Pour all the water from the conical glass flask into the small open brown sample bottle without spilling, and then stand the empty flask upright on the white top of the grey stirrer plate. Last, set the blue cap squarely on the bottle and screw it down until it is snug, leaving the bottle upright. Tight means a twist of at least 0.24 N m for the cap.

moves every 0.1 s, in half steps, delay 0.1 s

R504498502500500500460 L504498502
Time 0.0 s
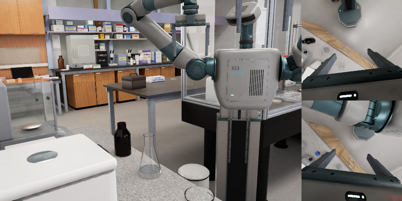C512 R539515538500600500598500481128e474462591 L584494459500600500598500481128e659449491

R498502498500504498460
R491508491502512494460
R478518476505524484475
R464530462508538474500
R451540447508550466500
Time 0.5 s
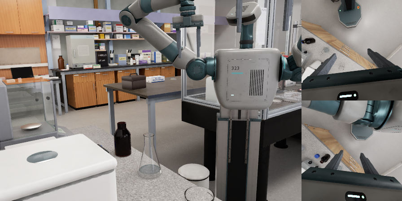C512 R537517536506600502596495472070e472464590 L584494460500600500598500481128e659449491

R446548440508558464500
R444554436510560463500
R446558436510560463500
R448562434510560463500
R446564434510560465500
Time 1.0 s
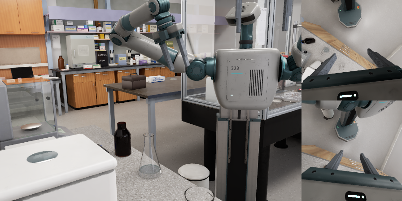C512 R524528522534594501571474435070e458486590 L584494459501600500598500481128e660449491

R446566432510560465500
R444568432508560464500
R444568432508560464500
R444566432508560464500
R444566432510560465500
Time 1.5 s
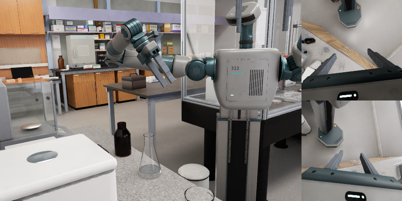C512 R512542508557581487527466410070e449514592 L584494459500600500598500481128e660449491

R442566430510560463500
R440566430510560463500
R438566430510560463500e509616513
R437566430510560465500
R435564430510560465500
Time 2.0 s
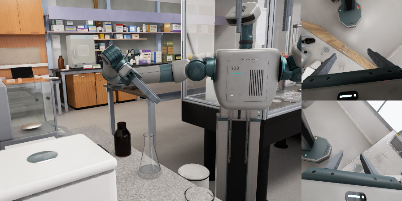C512 R499557492568565465477474406070e448544594 L584494459500600500598500481128e660449491

R432562431508560464500
R430560431508560464500
R441562426508558466500
R457566419508552468500
R483558427506538476500
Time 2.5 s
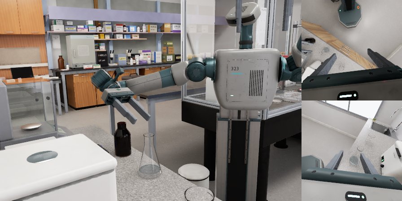C512 R484573475562549439432495427070e452562597 L584494460500600500598500481128e660449491

R504542442503522488500
R514522465
R513506483e495484490
Re496486496
hold
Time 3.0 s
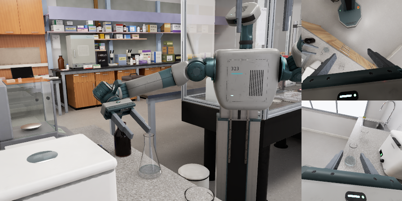C512 R484579467559547434425500434070e452563595 L584494459501600500598500481128e660449491

hold
hold
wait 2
R504496504
R506494504
hold
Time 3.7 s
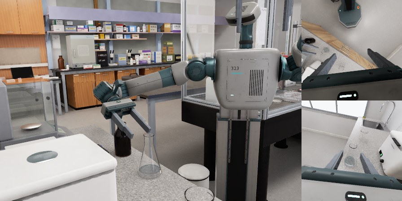C512 R484579467558547434425500434070e452561595 L584494459501600500598500481128e660449491

hold
hold
R515506489
R526514474
R539524458
R543528451500502500500
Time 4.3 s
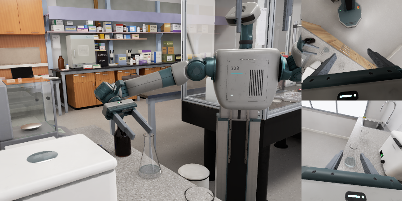C512 R486580465559547434425500434070e452561594 L584494460501600500598500481128e660449491

R543526453
R537522460
R528514472
R519508483500500500460
R511504493500500500460
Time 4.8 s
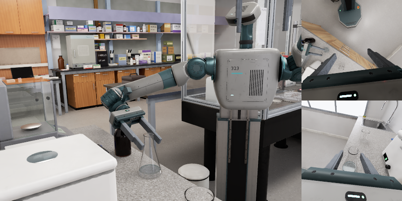C512 R494585455558547434425500434070e452565585 L584494459501600500598499481128e660449491

R504500498500500502460
R504500500500500502490
R504498502500500500490
R502490502500500500490
R502476504
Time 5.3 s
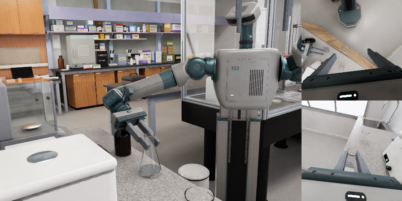C512 R495586454558547433425500434035e452566583 L584494460500600500598500481128e660449491

R495458522502496498500
R483446545502492496500
R471454574504488494500e495476542
R464470596507484490500e505504548
R475468607511484487500e510518555
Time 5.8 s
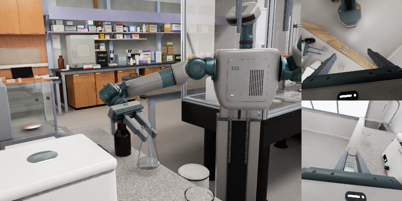C512 R491578462562547437428503431035e451561590 L584494459500600500598500481128e660449491

R495450610517488479500
R517434611522500477500e518534555
R527436614521512479500e534566566
R522450620517524483500e551592582
R510470625513536487500
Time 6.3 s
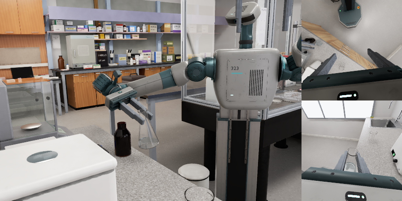C512 R491569483569546444431520431035e455567600 L584494459501600501598500481128e660449491

R492486618515542481500
R479500603520544469500
R469508574527536456500
R465516544532524446500
R463518516534514440500
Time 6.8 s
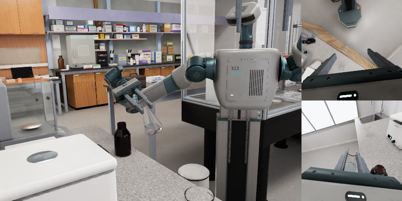C512 R489566506559542431420541456035e469585619 L584494460500600500598500481128e660449491

R462518497532506438500
R468514492528504446500
R476510492521502459500
R488504495514502475500
R496500498
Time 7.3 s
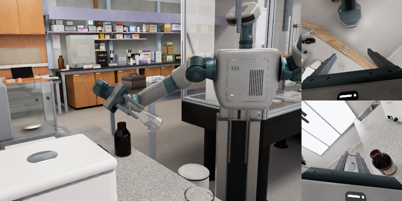C512 R481570506571529436443578473035e469584619 L583494459501600500598499481128e660449491

hold
hold
R502498502500500498500
hold
hold
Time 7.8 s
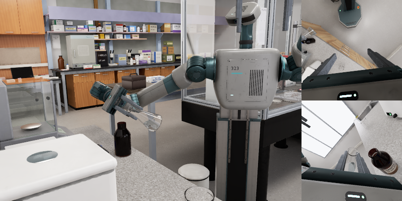C512 R481571506572528436447582476035e468584619 L584494459500600500598500481128e660449491

R500496500503500492500
R498496498507500484500
R494498494512500473500
R491500489516500465500
R489500489519500459500
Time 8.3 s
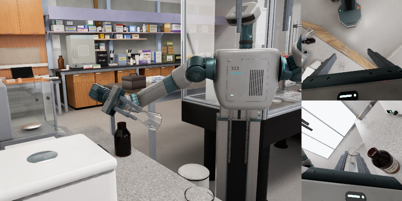C512 R480571505574524437455586479035e468584618 L584494459501600500598500481128e660449491

R487500489519500459500e489490485
R489502491519500461500
R490502493516500467500
R494500498514502471500
R496498498512502475500
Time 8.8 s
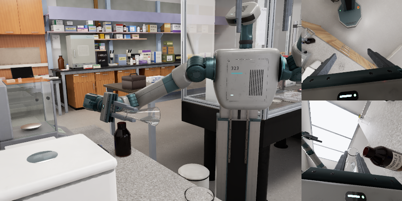C512 R477572503579509440482598491035e466583615 L584494459501600500598500481128e660449491

R498496500511500479500
R498496500509500483500
R498494500507500484500
R500494500505500488500
R500494500505500490500
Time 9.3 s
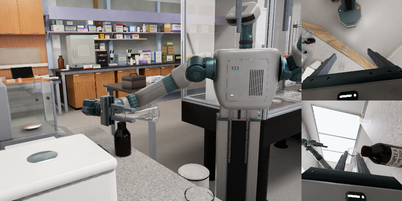C512 R476572502580501440497600498035e466583614 L584494459501600500598500481128e660449491

R502494502505500490500
R502494502505500490500
R502494502505500490500
R502494502505500490500
R502494500505500490500
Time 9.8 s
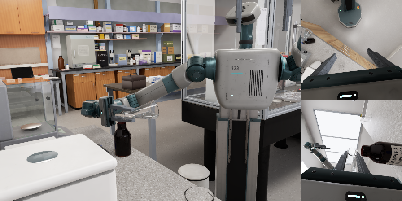C512 R475571502580497440505600502035e466583614 L584494459501600500598500481128e660449491

R502494500505500492500
R500494500503500492500
R500494502503500492500
R502494502505500490500
R502494502505500490500
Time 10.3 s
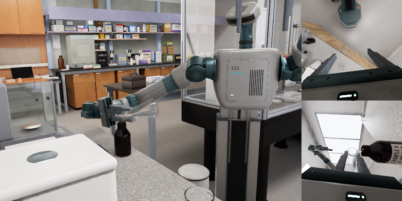C512 R475570502580494440511599504035e466583614 L584494459501600500598500481128e660449491

R502494502505500490500
R502494502505500492500
R500494500505500492500
R500494500505500492500
R500494500503500490500
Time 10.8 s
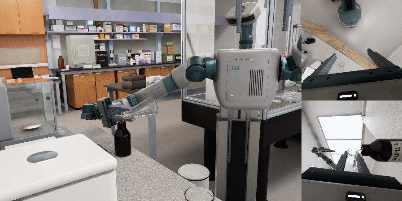C512 R475570502579491440517598508035e466583614 L584494459501600500598500481128e660449491

R502494502503500490500
R502494502505500490500
R500494502505500490500
R500492500507500488500
R498492500507500486500
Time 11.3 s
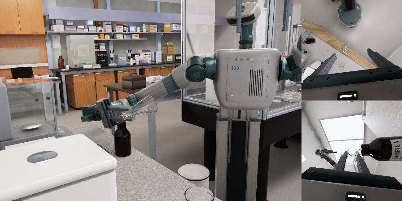C512 R474569501579487439524596511035e467584614 L584494459501600500598500481128e660449491

R498494498507500484500
R496494498507500482500
R496494500507500482500
R498494500507500484500
R498494500507500486500
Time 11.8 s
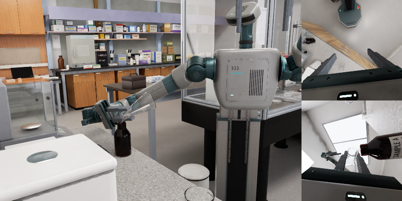C512 R473568501577481439536592516035e467585614 L584494459501600500598500481128e660449491

R500494500
hold
hold
hold
hold
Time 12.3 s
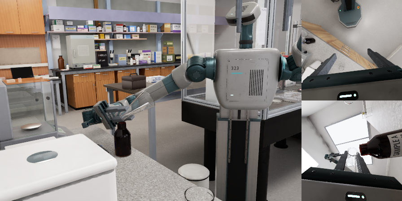C512 R472568500576479438540590518035e467585614 L584494459501600500598500481128e660449491

hold
hold
hold
hold
hold
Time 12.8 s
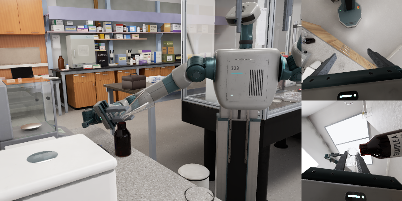C512 R472568501576479438540590518035e467585614 L584494459501600500598500481128e660449491

hold
hold
hold
hold
hold
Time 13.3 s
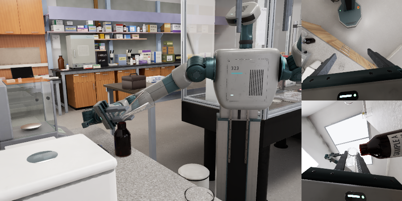C512 R472568501576479438540590518035e467585614 L584494459501600500598500481128e660449491

R508494505495500508500
R510488505491500519500
R512478505484502537500
R506468500480502553500
R479454485484506561500
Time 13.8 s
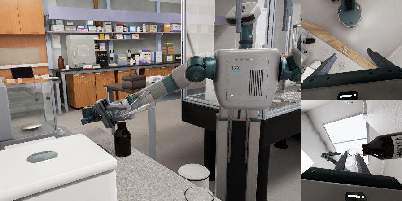C512 R473567501577484439530594514035e466583614 L584494459501600500598500481128e660449491

R446440464490512561500
R419434449496518560500
R404438440500522560500
R396452437502524562500
R392468437502526566500
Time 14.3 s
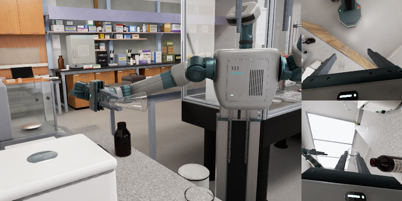C512 R461556493572515433486599507035e457567609 L584494459501600500598500481128e660449491

R388484438502530568500
R386494440501532570500
R386500442501532572500
R385502444501532572500
R385502444501532572500
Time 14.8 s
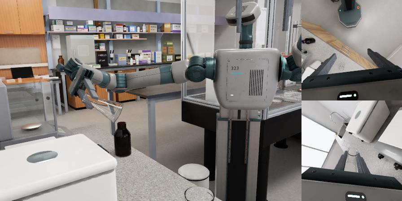C512 R437553480541546421442580516035e451550602 L584494459501600500598500481128e660449491

R385502446501534572500
R385500448501534574500
R383496452501532574500
R383490454503530574500
R386490458503528572500
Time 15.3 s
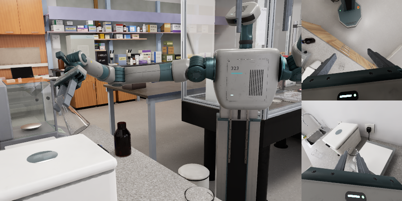C512 R409553467488557419413534537035e448538597 L584494459501600500598500481128e660449491

R404502466502524560500
R429520475499518546500
R461536487498510528500
R484544497
R498536502
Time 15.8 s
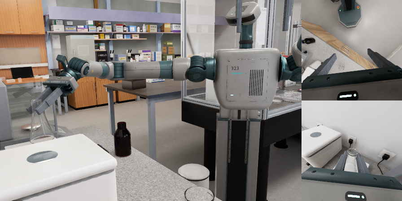C512 R391557460457547423413501549035e448533593 L584494459501600500598500481128e660449491

R502524504
R504512502
R504506502500500502540
hold
hold
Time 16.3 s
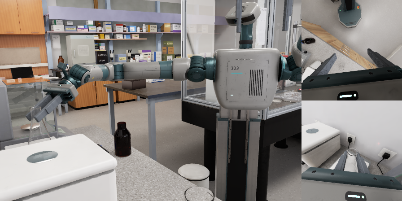C512 R391561460456547423413500549044e448534593 L584494459501600500598500481128e660449491

hold
R504496504500500500495
R509488515
R516478527
R531464550e507544541
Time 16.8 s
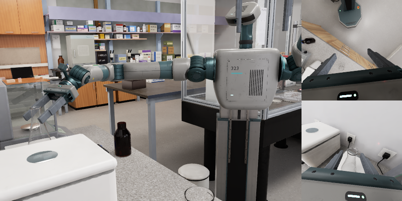C512 R391561461456547423413500549070e448535594 L584494459501600500598500481128e660449491

R547456571500498500500
R568464591500486500500
R588482600498470500500
R606510601496456500500
R614528598496448500500
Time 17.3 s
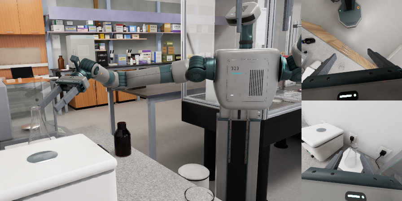C512 R404555478464546419409500541070e454557610 L584494459500600500598500481128e660449491

R620538596496442500500
R622540596496440500500
R624540598496438500500
R624540600494438500500e557570550
R624540600494438498500
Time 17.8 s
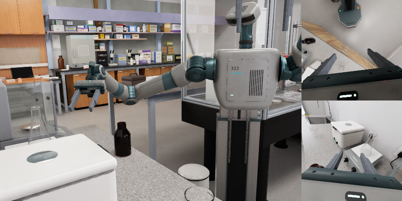C512 R426563496495544410400500505070e465574622 L584494459501600500598500481128e660449491

R622542598494440498500
R621546578496444500500
R615548550496450500500
R589542512498466500500
R557530486500480498500
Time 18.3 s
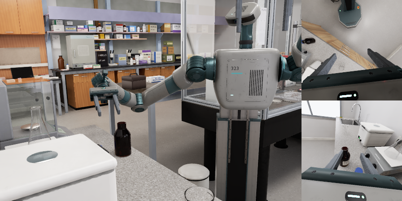C512 R451572514531541414406499465070e476587630 L584494460501600500598500481128e660449491

R529516480
hold
hold
hold
hold
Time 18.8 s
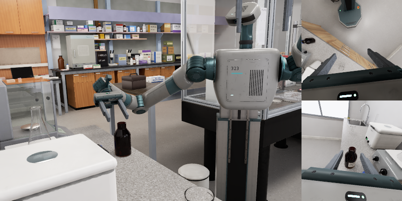C512 R459577512539541417410500457070e476588629 L584494459501600500598500481128e660449491

hold
hold
hold
R502500500
hold
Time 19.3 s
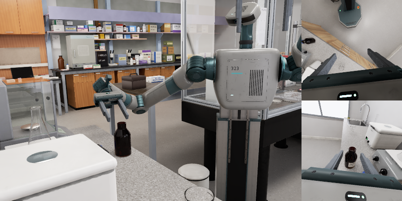C512 R459577512539541417410500457070e476588629 L584494459501600500598500481128e660449491

hold
hold
R509504487
R516514469
R525522450
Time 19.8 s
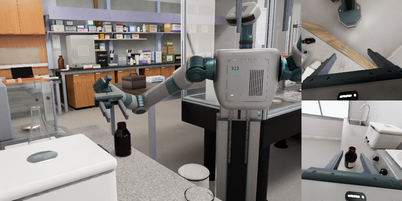C512 R459577511539541417410500457070e476589628 L584494459501600500598500481128e660449491

R530526440
R528524444
R525520454
R518514467
R513508479500502502460
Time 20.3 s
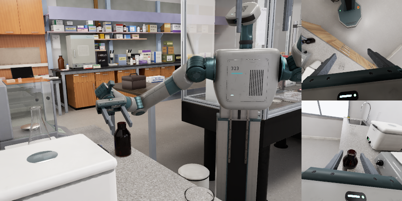C512 R463583499539541418410500457070e474589623 L584494459501600500598500481128e660449491

R507502490500502502460
R504500498500500502460
R502502502500500500490
R502502502500500500490
R502492500500500500490
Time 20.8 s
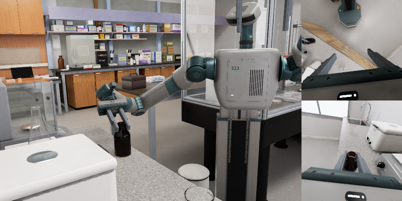C512 R465583496539541417410499457038e474590622 L584494460500600500598500481128e660449491

R506482494
R526478468
R550480437500500500500
R574490407e459468451
R583498389
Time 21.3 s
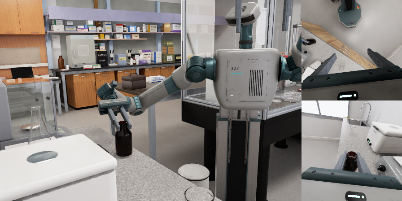C512 R470581489539541417410500457037e469586617 L583494459501600500598499481128e660449491

R590496382
R588492386
R572498409
R554506437
R532512468
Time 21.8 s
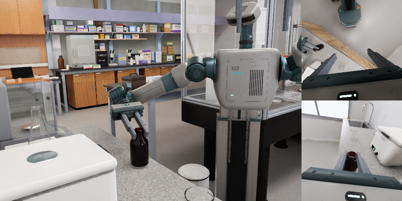C512 R485582467539541418410500457037e460578604 L584494459501600500598499481128e660449491

R515512489
hold
R502508502500500500538
R502508500 L502500500
hold
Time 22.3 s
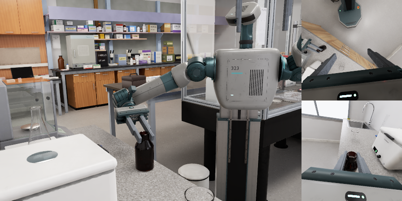C512 R489583463539540417410499457043e459577601 L584494460500600500598500481128e660449491

hold
hold
hold
hold
hold
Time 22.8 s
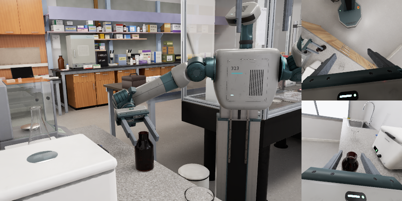C512 R489584463539541417410500457075e459577601 L584494460501600500598500481128e660449491

R502498504
hold
hold
hold
hold
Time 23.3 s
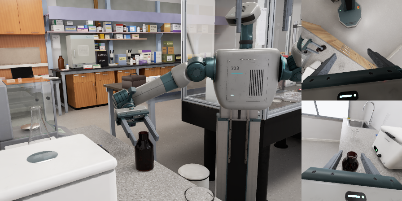C512 R489584463539541417410500457075e459577601 L584494459501600500598500481128e660449491

R497490512 L496512504504496504477
R490482527 L484528505509488509500
R478468553 L465558510519478515500
R467460572502498504500 L447582513527468522500
R453464581507486514500 L435600514532462526500e514578417
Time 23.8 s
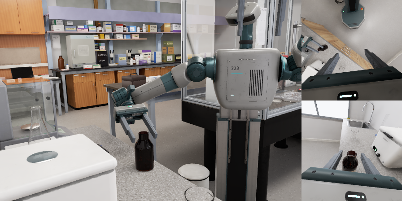C512 R487582467539541417409500458075e460578605 L581498460496600505599504487105e660451488

R442476582512470527500 L427606515534458528500e518598405
R435494570519456539500 L425610513536458528500e523616399
R434506560523448546500 L423610513538458531500e524612411
R434512554525446550500 L423608513538456531500
R432514554525446552500 L423606513536456530500e525612431
